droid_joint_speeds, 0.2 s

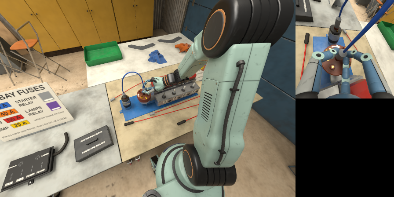R joints 19 23 125 81 59 -54, 460 56 183, 38 75 -55, 87 -49 -7, 11, tips 0 -24 149, 8 5 144, -3 6 142. Torso joints 305. Base. Head -20 55. Camera 39 186 697, 54 -20 -82, -34 -94 0

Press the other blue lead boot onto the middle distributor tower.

[0.00, -0.01, 0.01, 0.00, 0.00, 0.01, 1.00, 0.000, 0.000, 0.000, 0.000, 0.000, 0.000, 0.000, 0.000, 0.000, 0.002, 0.000, 0.000, 0.00, 0.00, 0.00]
